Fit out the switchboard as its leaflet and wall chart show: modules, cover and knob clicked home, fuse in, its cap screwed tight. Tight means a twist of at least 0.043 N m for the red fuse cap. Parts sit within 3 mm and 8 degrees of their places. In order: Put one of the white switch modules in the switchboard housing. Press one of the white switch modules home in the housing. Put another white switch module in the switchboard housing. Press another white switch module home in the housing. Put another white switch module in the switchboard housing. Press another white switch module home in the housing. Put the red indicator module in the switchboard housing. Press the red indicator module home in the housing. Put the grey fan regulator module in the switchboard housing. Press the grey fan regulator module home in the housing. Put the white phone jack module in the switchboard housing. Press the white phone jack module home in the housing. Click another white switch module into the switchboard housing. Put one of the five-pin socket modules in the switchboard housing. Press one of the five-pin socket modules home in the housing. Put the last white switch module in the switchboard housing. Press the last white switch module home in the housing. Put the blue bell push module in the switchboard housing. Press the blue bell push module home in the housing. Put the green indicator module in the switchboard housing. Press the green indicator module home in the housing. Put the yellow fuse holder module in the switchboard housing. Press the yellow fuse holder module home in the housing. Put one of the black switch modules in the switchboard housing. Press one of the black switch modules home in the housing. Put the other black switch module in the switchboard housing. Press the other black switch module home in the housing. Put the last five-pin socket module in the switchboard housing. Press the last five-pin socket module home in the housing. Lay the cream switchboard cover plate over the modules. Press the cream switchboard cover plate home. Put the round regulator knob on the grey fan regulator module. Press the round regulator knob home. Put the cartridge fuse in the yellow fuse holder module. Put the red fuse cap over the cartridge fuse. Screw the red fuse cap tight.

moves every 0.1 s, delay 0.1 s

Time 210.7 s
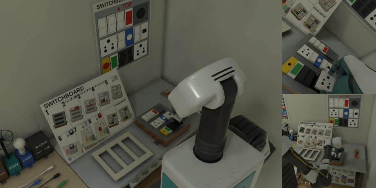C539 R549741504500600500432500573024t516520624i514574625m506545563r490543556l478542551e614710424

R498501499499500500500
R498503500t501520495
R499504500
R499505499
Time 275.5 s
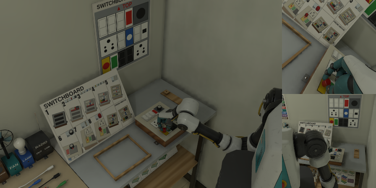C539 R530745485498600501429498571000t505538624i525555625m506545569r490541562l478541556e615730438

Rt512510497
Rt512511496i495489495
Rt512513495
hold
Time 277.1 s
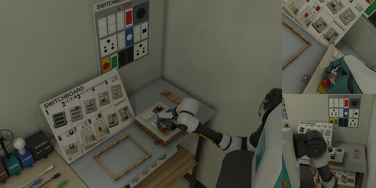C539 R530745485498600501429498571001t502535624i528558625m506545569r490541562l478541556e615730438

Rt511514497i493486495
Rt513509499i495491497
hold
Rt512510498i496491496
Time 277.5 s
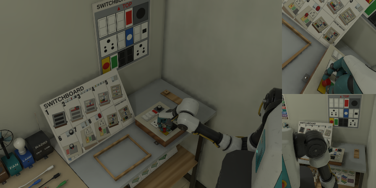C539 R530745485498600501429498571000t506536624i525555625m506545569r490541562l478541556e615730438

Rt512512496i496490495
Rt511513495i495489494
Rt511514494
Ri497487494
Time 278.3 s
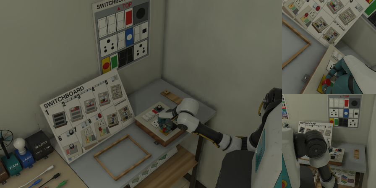C539 R530745485498600501429498570004t516533624i516560625m506545569r490541562l478541556e615730438

Rt500496500i499504500
Rt496497500i502503500
Rt491500500i508500500
Rt487504500i511496500
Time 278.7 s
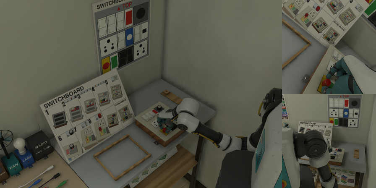C539 R530745485498600501429498570010t513529624i517564625m506545569r490541562l478541556e615730438

Rt489507500i510494500
Rt497508500i504493499
R500499499t505511498i497489497
Rt511514497i493486495
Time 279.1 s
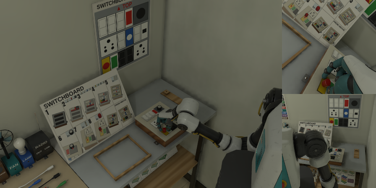C539 R530745485498600501429498571000t503537624i527555624m506545569r490541562l478541556e615730438

Rt513509499i495490497
Rt513509499i496491497
Rt512510498
Rt512511496i496490495
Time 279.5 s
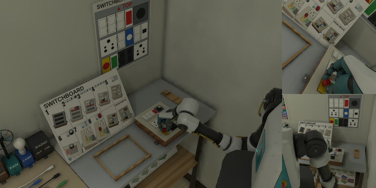C539 R530745485498600501429498571000t507536625i524556625m506545569r490541562l478541556e615730438

Rt512512495i496489494
Rt512513495i496488494
Rt511514495i496487495
hold
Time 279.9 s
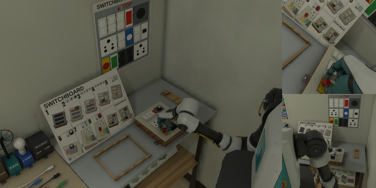C539 R530745485498600501429498570003t510534624i521558625m506545569r490541562l478541556e615730438

Rt509516494
Rt503500499i499500499
Rt501497499i499503499
Rt500495500i499504500
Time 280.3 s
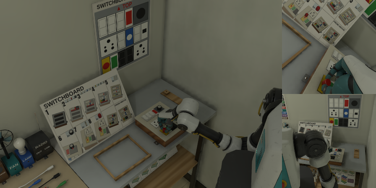C539 R530745485498600501429498570007t516532624i516562625m506545569r490541562l478541556e615730438

Rt498497500i501503500
Rt492499500i505501500
Rt488503500i510497500
Rt487506500i511494500
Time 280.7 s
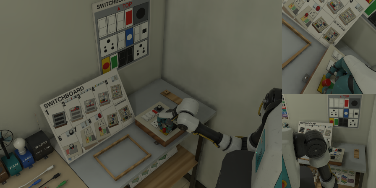C539 R530745485498600501429498571010t511529624i519564625m506545569r490541562l478541556e615730438

Rt493508500i506493500
Rt502510499i500491498
Rt510513498i495487496
Rt512514497i494486495
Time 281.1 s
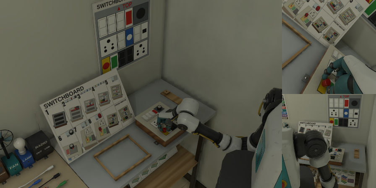C539 R530745485498600501429498571000t503537624i527555624m506545569r490541562l478541556e615730438

Rt513509499i495491497
Rt512509498i495491496
Rt512510497
Rt512512496i495490495
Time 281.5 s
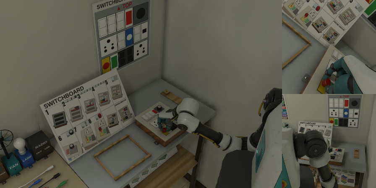C539 R530745485498600501429498570000t506536625i524556625m506545569r490541562l478541556e615730438

Rt512513495
hold
Rt509516494i498486494
Rt508516494
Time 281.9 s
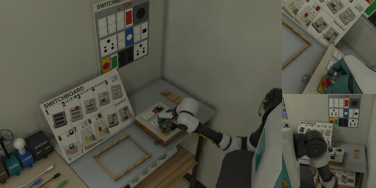C539 R530745485498600501429498570003t512533624i519559625m506545569r490541562l478541556e615730438

hold
Rt501499499i499502500
Rt500495500i499505500
hold
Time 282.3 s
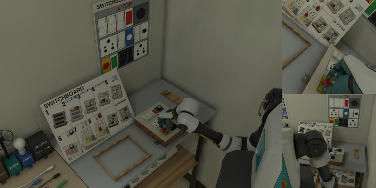C539 R530746485498600501429498570006t516532624i515561625m506545569r490541562l478541556e615730438

Rt495498500i504502500
Rt490501500i509499500
Rt487505500i512495500
Rt491507499i509494499
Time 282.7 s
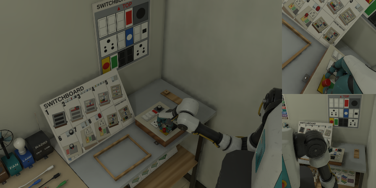C539 R530745485498600501429498570009t508530624i522563625m506545569r490541562l478541556e615730438

Rt498509499i502492499
R500499499t507512498i496489497
Rt511514498i493486496
Rt513509499i495490497
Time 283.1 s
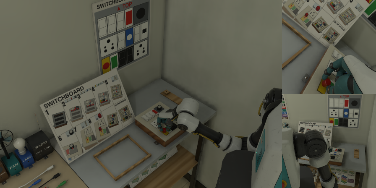C539 R530746485498600501429498571000t504538624i526555624m506545569r490541562l478541556e615730438

Ri496491496
Rt512510497
Rt512511496i496489495
Ri496489495
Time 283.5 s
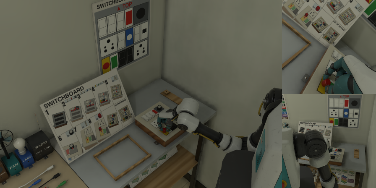C539 R530745485498600501429498571000t507536624i524556625m506545569r490541562l478541556e615730438

Rt512513495i496488494
Rt512514495i497487494
Ri497487495
Rt511515495
